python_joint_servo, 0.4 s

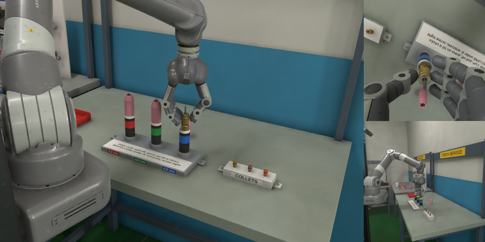R joints -65 44 -84 117 27 79 171, 512 14 150, 0 0 -100, -59 81 0, 22, tips 0 -24 176, 30 21 178, 0 21 178, -30 21 178. Torso joints 716. Camera -243 -601 570, 70 58 -41, 65 -76 3
arm.servo_j([-1.142, 0.772, -1.466, 2.043, 0.464, 1.381, 2.984])
arm.gripper.move(0.022)
arm.move_thumb(0.000, -0.024, 0.176)
arm.move_index(0.030, 0.021, 0.178)
arm.move_middle(0.000, 0.021, 0.178)
arm.move_ring(-0.030, 0.021, 0.178)
torso.move(0.716)

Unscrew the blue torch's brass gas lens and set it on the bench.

arm.servo_j([-1.139, 0.818, -1.492, 2.040, 0.489, 1.422, 2.914])
arm.gripper.move(0.001)
arm.move_thumb(0.000, 0.011, 0.158)
arm.move_index(0.030, 0.003, 0.171)
arm.move_middle(0.000, 0.001, 0.170)
arm.move_ring(-0.030, 0.002, 0.171)
